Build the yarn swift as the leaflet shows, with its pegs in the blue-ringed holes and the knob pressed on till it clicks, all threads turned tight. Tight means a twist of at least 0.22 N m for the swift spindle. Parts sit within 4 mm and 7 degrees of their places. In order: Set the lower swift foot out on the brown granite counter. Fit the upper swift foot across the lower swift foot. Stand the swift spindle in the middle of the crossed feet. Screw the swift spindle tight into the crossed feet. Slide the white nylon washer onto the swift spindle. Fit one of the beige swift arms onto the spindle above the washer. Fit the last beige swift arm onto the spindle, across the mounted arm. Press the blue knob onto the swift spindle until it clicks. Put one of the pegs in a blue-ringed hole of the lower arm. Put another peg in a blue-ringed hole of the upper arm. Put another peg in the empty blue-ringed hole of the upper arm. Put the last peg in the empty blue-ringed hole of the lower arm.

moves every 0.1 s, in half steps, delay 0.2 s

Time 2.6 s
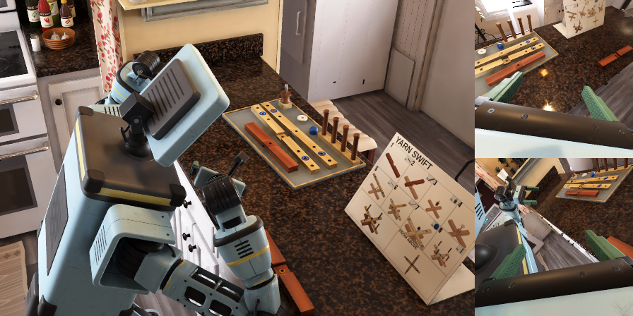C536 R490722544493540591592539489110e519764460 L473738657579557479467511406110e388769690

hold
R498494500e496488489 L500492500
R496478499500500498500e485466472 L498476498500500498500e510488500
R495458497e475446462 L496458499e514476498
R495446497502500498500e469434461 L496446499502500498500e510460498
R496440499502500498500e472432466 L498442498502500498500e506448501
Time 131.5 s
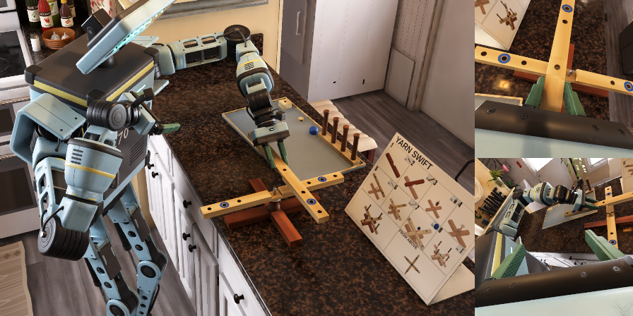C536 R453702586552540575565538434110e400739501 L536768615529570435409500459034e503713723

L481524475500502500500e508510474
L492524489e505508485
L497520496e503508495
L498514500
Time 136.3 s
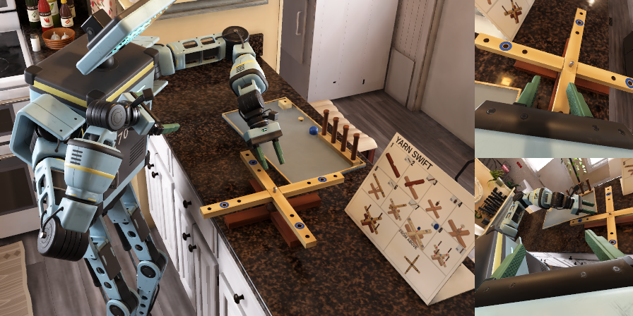C536 R453702586552540575565538434110e400739501 L534771623536569437413500451050e501716729

L543512606502476500500e457510565
L543508606502476500500e456508561
L543512604500476502500e457508554
L543512606500476502500e456510549
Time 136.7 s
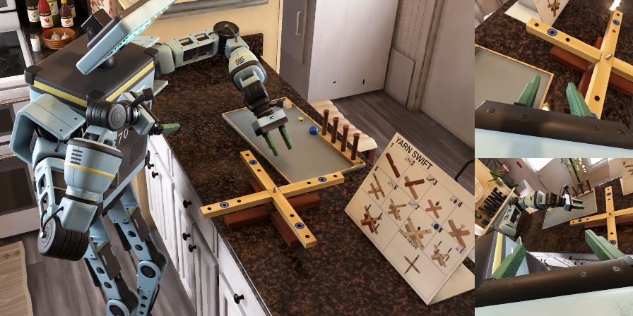C536 R453702586552540575565538434110e400738501 L544773646546569444423500436050e492718744

L544506608500474500500e455508545
L542510608502474500500e458506540
L541512606502476500500
L543508606500476500500
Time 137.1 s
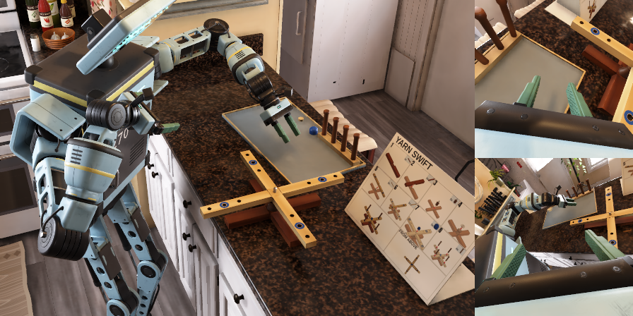C536 R453702586552540575565538434110e400738501 L553775669555570454436499423050e482719755

L543508606500476500500
L542512608502474500500
L539510605502476500500
L538508597500478500500
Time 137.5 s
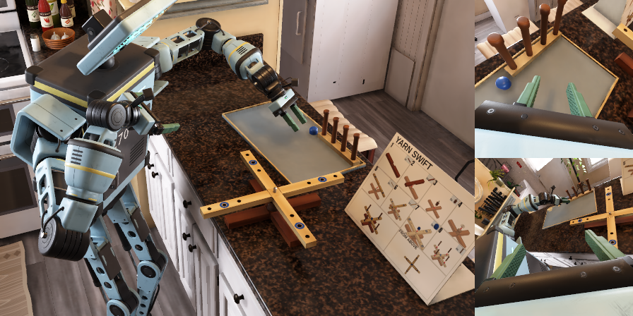C536 R453702586552540575565538434110e400739501 L562777692562570465451499413050e474721762

L534508585500480500500
L526506566500484500500
L519502547502488500500
L509502527
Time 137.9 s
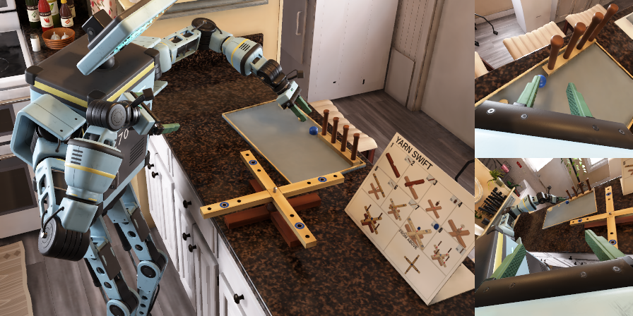C536 R453702586552540575565538434110e400739501 L570779712567570475466499406050e470722765

L504500509500498500500
L500500502
hold
hold
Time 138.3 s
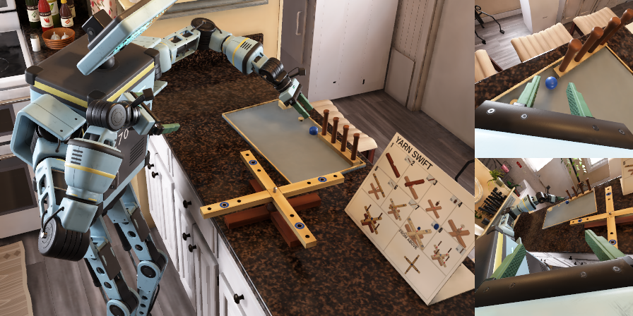C536 R453702586552540575565538434110e400739501 L571779717568570478470499405050e469723766

hold
L513516494
L528534489e533496478
L532548486502500502500e541498470
L528550489e537502471
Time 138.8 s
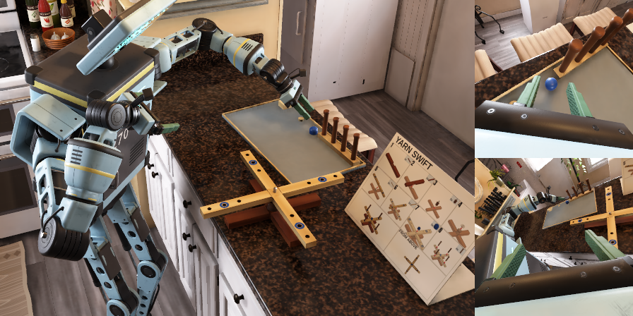C536 R453702586552540575565538434110e400739501 L573782716568570478470499405050e470723765

L515554493
L506542497
L500534500
L498526500
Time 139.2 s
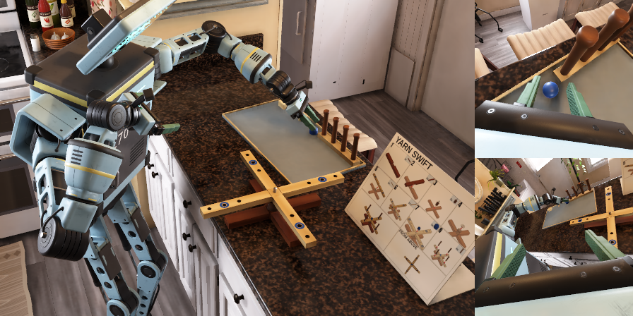C536 R453702586552540575565538434110e400739501 L578792714567571479470500405050e478723759

hold
L500504500
hold
hold
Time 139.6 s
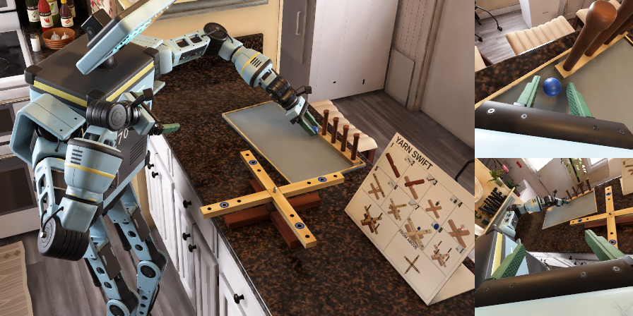C536 R453702586552540575565538434110e400739501 L578797714567571479470500405050e480725758

L500500502
L503498506500500500460
L503498504500500500460
L500500502500500500460
hold
L500498500
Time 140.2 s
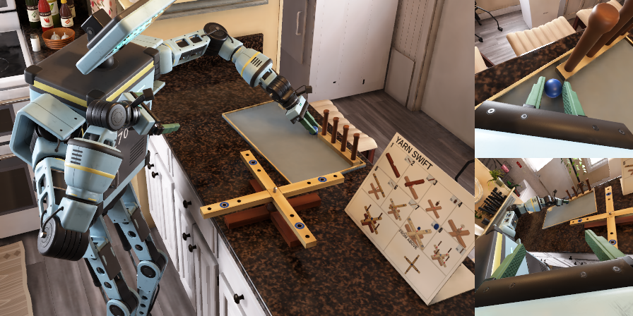C536 R453702586552540575565538434110e400739501 L579797715568571479470500405031e480725758

L500484500
L500466498
L497448494
L493440485500502500500
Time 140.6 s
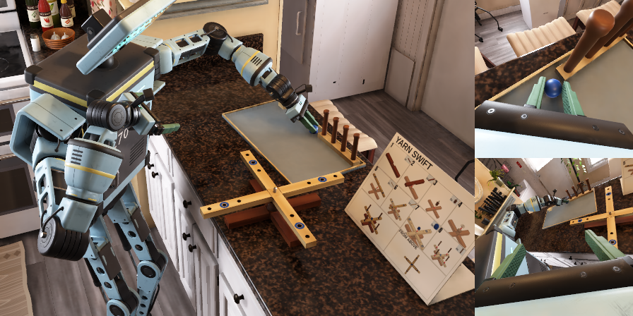C536 R453702586552540575565538434110e400739501 L578794715567571479470500405031e479724758

L480450455500508500500
L466468425500514500500
L457480408500518500500
L456482404500518500500e511490492
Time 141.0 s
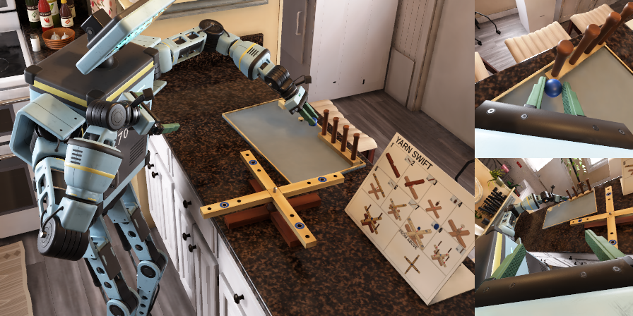C536 R453702586552540575565538434110e400739501 L575783708567571476466500406031e477722760

L455484405498518500500e516488487
L454484403498520500500
L454486403500520500500
L455486405500518500500
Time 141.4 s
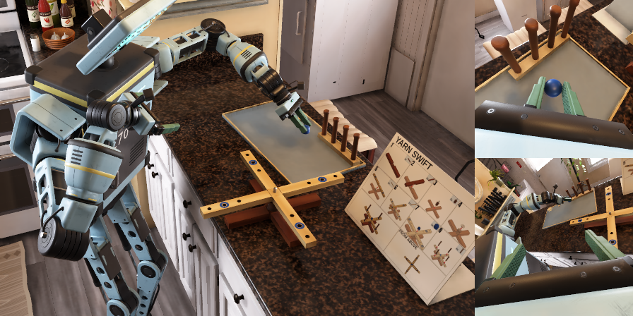C536 R453702586552540575565538434110e400739501 L565780688563570467454500411031e479721759

L454484403500518500500
L455484405500518500500e533490468
L455484405498518502500e536486461
L454484403498518500500e535488459
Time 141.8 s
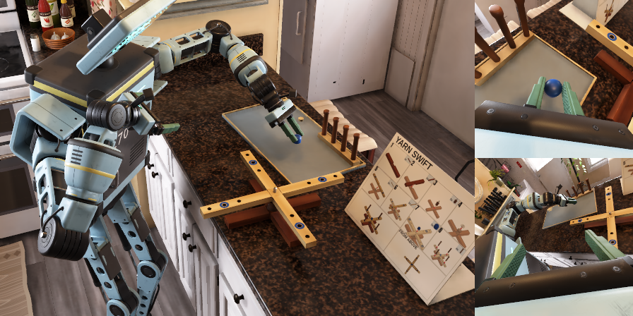C536 R453702586552540575565538434110e400739501 L556776667558570459442501419031e484720754

L455482405500518500500
L453486407500518500500
L453486405500520500500
L455484405500520500500e536486439
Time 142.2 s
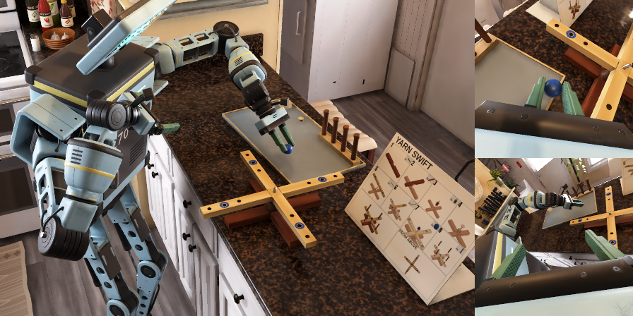C536 R453702586552540575565538434110e400738501 L546773646552571451431500427031e492718744

L455484405500518500500e535484433
L455484406498518500500e532486431
L459488418500516500500
L465488427500514500500
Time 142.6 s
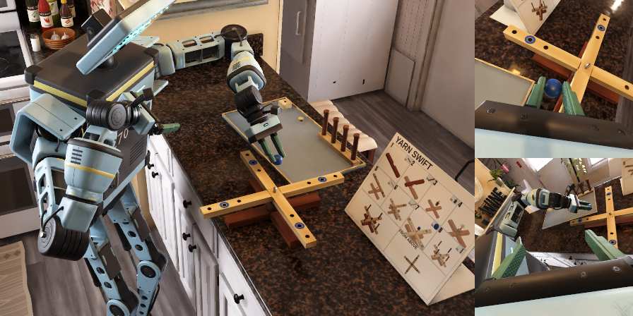C536 R453702586552540575565538434110e400738501 L535769625544571445422501438031e500715731

L471488442498510500500
L478494457498508500500
L488496478
L497498494500502500500
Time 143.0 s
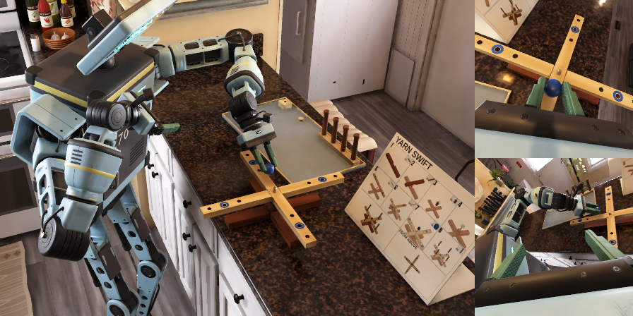C536 R453702586552540575565538434110e400739501 L528767611539570441416500445031e504714719

hold
hold
L507502484e503492481
L517504469
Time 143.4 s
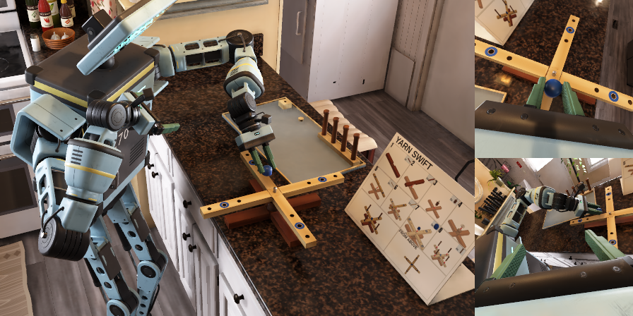C536 R453702586552540575565538434110e400739501 L527767609538570440415500447031e505714717

L521506460502500500500
L522512462
L519512468
L513516479
